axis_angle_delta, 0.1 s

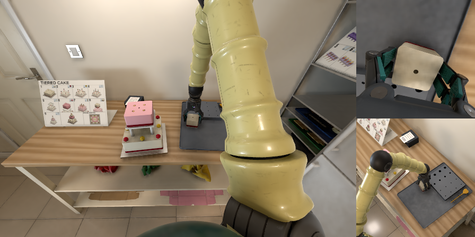R 628 -565 44, 1 0 -100, 74 67 0, 90. Base. Head -37 38. Camera 119 -53 615, 62 -48 -62, -61 -80 0

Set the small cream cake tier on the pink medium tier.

position: 0.0 0.0 0.0; gripper: 6.5
base: 0.0 0.0 0.0
head: 0.1 0.0
